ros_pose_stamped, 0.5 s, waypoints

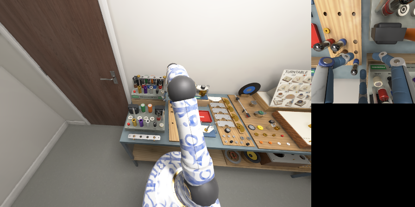R 602 80 1032, 0 -1 -100, 50 86 -1, 51, tips 0 -34 146, 29 17 146, -29 17 147. Base. Head 3 48. Camera 19 156 1614, 67 4 -74, 5 -100 0
pose: {position: {x: 0.6021, y: 0.0805, z: 1.0319}, orientation: {x: 0.261, y: 0.965, z: -0.003, w: 0.000}}
gripper: {position: 0.0514}
thumb: {thumb_x: 0.0000, thumb_y: -0.0336, thumb_z: 0.1461}
index: {index_x: 0.0290, index_y: 0.0171, index_z: 0.1464}
middle: {middle_x: -0.0294, middle_y: 0.0168, middle_z: 0.1465}
base: {forward: 0.0000, left: 0.0000, turn_left: 0.000}
head: {pan: 0.055, tilt: 0.837}

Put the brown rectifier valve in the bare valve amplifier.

pose: {position: {x: 0.6418, y: -0.0164, z: 1.0046}, orientation: {x: 0.265, y: 0.964, z: -0.003, w: 0.000}}
gripper: {position: 0.0516}
thumb: {thumb_x: 0.0000, thumb_y: -0.0339, thumb_z: 0.1461}
index: {index_x: 0.0294, index_y: 0.0171, index_z: 0.1463}
middle: {middle_x: -0.0294, middle_y: 0.0164, middle_z: 0.1464}
base: {forward: 0.0000, left: -0.0001, turn_left: 0.000}
